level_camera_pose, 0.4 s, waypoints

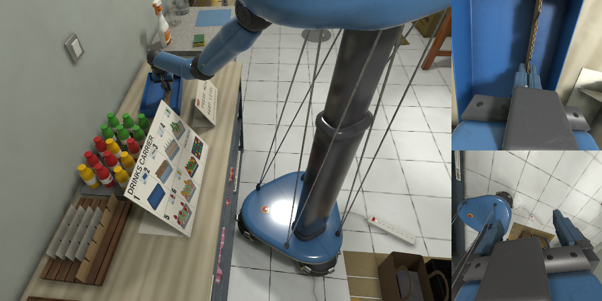R 584 832 1309, 0 100 0, 89 0 45, 94. L -362 903 1207, -1 95 31, 100 0 3, 6. Base. Camera 1761, -5 76 65, 100 7 0
R646708577500600500589500545094 L410726552499595531600500503006 B500500500

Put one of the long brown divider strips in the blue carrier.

L410726552499595530600500503020
